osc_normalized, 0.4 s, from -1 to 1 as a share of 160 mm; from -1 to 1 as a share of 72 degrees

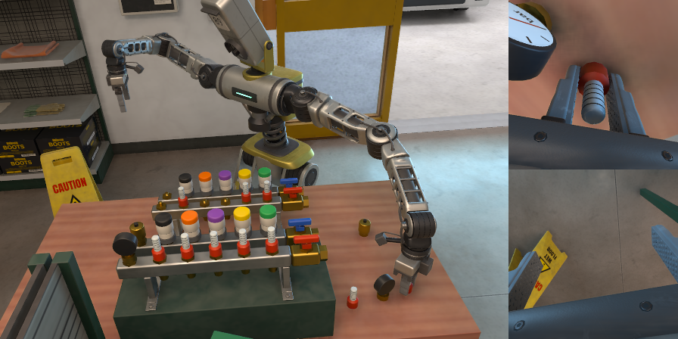R 321 -440 1098, 0 0 -100, 65 76 0, 110. L 281 724 866, 0 0 -100, -100 -1 0, 28. Base. Camera 1109 989 1759, -61 -58 -54, -67 74 -5

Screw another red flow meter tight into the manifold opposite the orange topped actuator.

[0.000, 0.000, 0.000, 0.000, 0.000, 0.000, -1.00, 0.007, -0.040, 0.397, 0.000, -0.002, 0.106, 1.00, 0.000, 0.000, 0.000]
